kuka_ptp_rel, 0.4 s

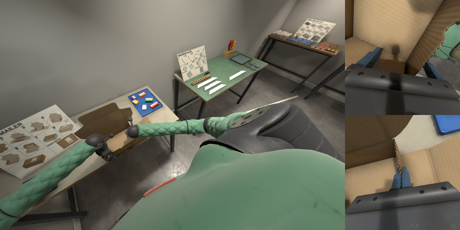R joints 24 31 -60 108 1 -74 66, 693 -80 39, 64 -1 -77, -2 -100 0, 2. L joints 45 41 -80 109 48 -80 -10, 614 130 37, 7 0 -100, -98 -20 -7, 109. Torso joints 932. Base. Camera 119 -45 844, 49 -38 -79, -60 -80 0

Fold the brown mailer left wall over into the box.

R: PTP_REL {A1 -0.03, A2 -0.01, A3 -0.01, A4 -0.07, A5 -0.03, A6 0.07, A7 0.02}
R: GRIP(0.4)
L: PTP_REL {A1 6.32, A2 5.01, A3 -9.74, A4 1.61, A5 -5.28, A6 9.29, A7 -43.27}
L: GRIP(110.0)
